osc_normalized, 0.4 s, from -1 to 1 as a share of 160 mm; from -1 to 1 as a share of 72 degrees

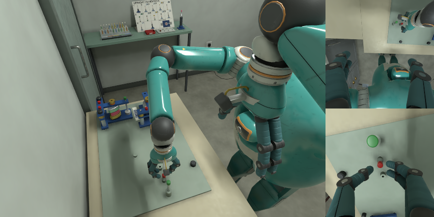R 465 -19 67, 0 0 -100, 99 -12 0, 28, tips 0 -23 146, 12 22 146, -12 23 146. L 342 146 406, 0 0 -100, 0 -100 0, 126, tips 0 75 145, 12 -74 147, -12 -74 147. Base. Camera 565 336 707, -21 -72 -66, -95 30 -2

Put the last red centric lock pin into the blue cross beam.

[0.004, 0.001, -0.041, 0.000, 0.000, 0.000, 0.68, 0.000, 0.026, -0.003, 0.000, -0.018, 0.000, 0.000, -0.025, 0.000, 0.000, 0.000, 0.000, 0.000, 0.000, 0.000, -1.00, 0.000, 0.000, 0.000, 0.000, 0.000, 0.000, 0.000, 0.000, 0.000, 0.000, 0.000, 0.000]
